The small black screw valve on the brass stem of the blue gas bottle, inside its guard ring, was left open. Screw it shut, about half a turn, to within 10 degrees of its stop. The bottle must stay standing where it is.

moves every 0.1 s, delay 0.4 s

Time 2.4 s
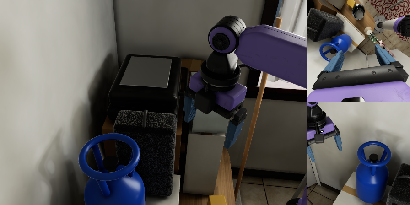C536 R527600366500599510571507430094e582559325

hold
R496501502
R490502505500500500491
R479505510499500500500
R468509516499500500482
R459512521498500500500
R453514524498500500492
R450517526
R449520526499500501496
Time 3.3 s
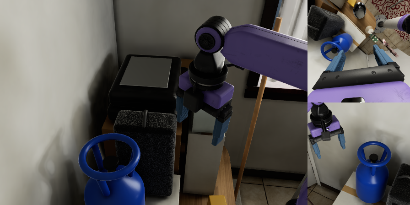C536 R518602370500600509571506430076e574558330

R450523526498500501500
R451526525498499501500
R452530524498499501500
R455534523
R460539520499500501500
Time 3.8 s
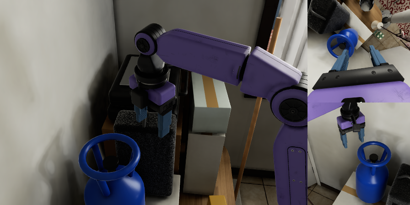C536 R491612384501600505571503429064e547563345

R466543517499500501500
R475544512499500501500
R484541508499500501500
R492532505499500500500
R496522502499500500500
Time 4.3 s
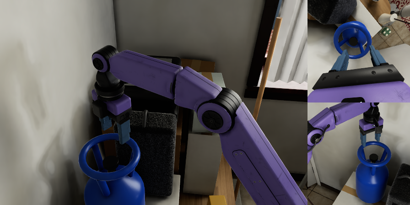C536 R468632395500600502571501430064e524581357

R499512500
R500504500
hold
hold
R500501500
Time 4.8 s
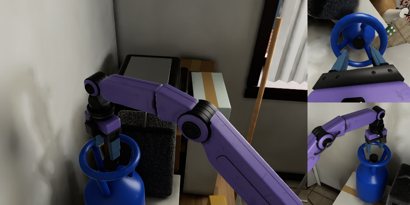C536 R463647397500600500571500430064e519587360

R502506501
R504511502
R504518501
R502523500500500500495
R500525500
R500525500
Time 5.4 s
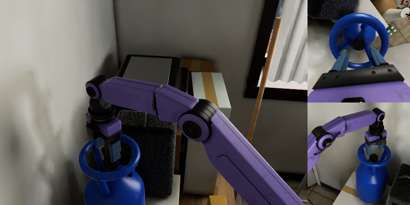C536 R464650398500600500571500430064e520587361

R500520500
R500514500500500500495
R500507500
hold
hold
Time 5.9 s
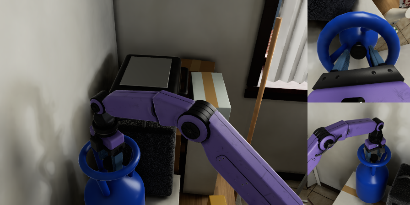C536 R465662398500600500571500430059e519589362

R500500500500500500495
hold
R500500500500500500495
hold
R500500500500502500500
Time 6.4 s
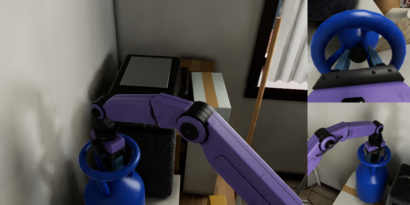C536 R465664398500600500571500430049e519589362

R500500500500510500500
R500500500500522500495
R500500500500536500500
R500500500500547500500
R500500500500552500500
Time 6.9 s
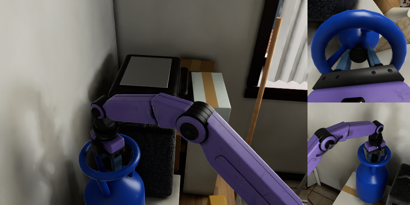C536 R464664398500600500567500425048e519589362

R500500500500553500500
R500500500500553500500
R500500500500553500500
R500500500500553500500
R500500500500553500500
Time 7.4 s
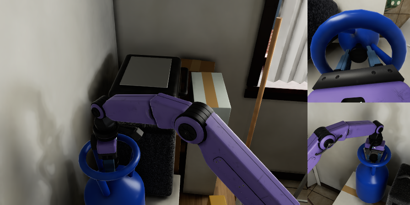C536 R464664398500600500488500401048e518589361

R500500500500554500500
R500500500500554500500
R500500500500553500500
R500500500500552500500e500500500
R500500500500549500500e500500501
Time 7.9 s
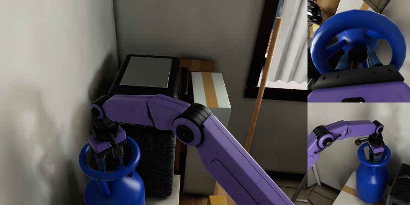C536 R464664398500600500410500457048e517589359

R500500500500544500500
R500500500500538500500
R500500500500531500500
R500500500500522500500
R500500500500514500500
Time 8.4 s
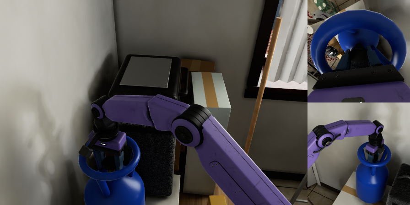C536 R465664398500600500412500547048e516589358

R500500500500507500500
R500500500500503500504
hold
hold
hold
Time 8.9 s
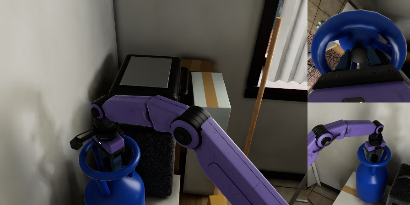C536 R465664398500600500433500575048e516589358

hold
hold
R500500500500502500516
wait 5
R500497500
R500493500
R500485500
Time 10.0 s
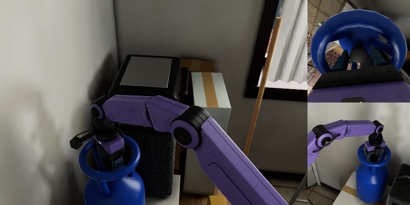C536 R465664398500600500435500576064e516589358

R500478499
R500473500501500501500
R499470501503500504500
R498469501506500508500
R497469502509500512500
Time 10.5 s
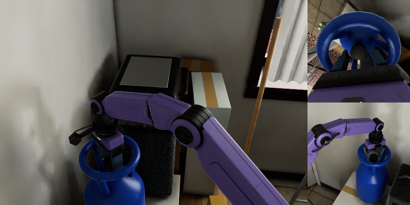C536 R465658398500600500435500576064e517587357

R497468502512500515513
R498467503514500517500
R498468502515500518527
R499469501515500519500
R501472499515500518504
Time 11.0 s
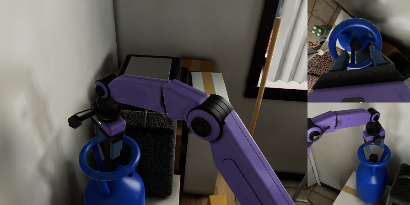C536 R463639399479596516438474574064e526575349

R503477498513500516500
R503483498511500513500
R503489498508500509500
R502494498504500505500
R501497500501500502500
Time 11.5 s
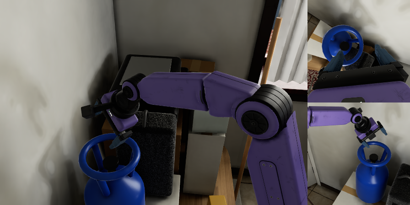C536 R464625398452579538451440563094e541563336

hold
hold
R499501500500500500500
hold
hold
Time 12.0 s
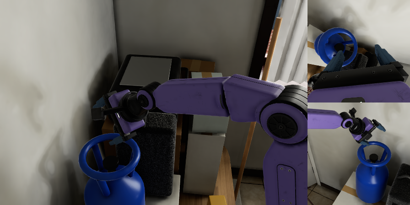C536 R464622398444571543457431558094e546561332

hold
hold
hold
hold
hold
hold
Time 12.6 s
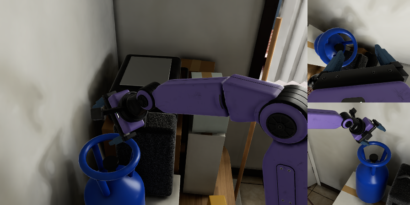C536 R464622398444571543457431558094e545561332

hold
hold
hold
hold
hold
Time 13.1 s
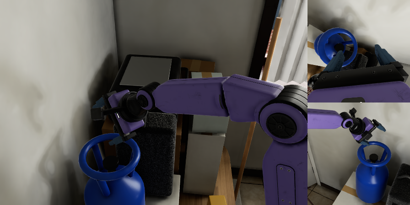C536 R464622398444571543457431558094e545561332

done
